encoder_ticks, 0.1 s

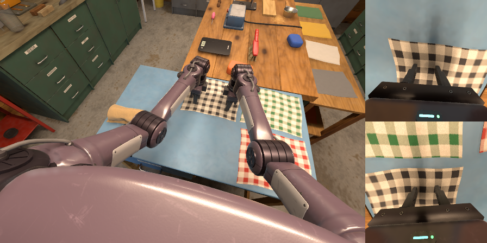R joints 46 -10 -10 42 2 -89 -78, 649 -82 893, 0 0 -100, -100 -1 0, 46. L joints 45 -9 -10 44 -2 -89 -75, 647 88 893, 0 0 -100, 100 0 0, 46. Torso joints 822. Base. Camera 122 18 1517, 50 14 -86, 27 -96 0
2568,1931,1938,2531,2073,1039,1155,46,2556,1941,1939,2552,2029,1030,1198,46,822,0,0,2048

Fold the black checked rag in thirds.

2571,1930,1939,2520,2072,1045,1155,40,2561,1941,1940,2540,2029,1038,1197,40,822,0,0,2048
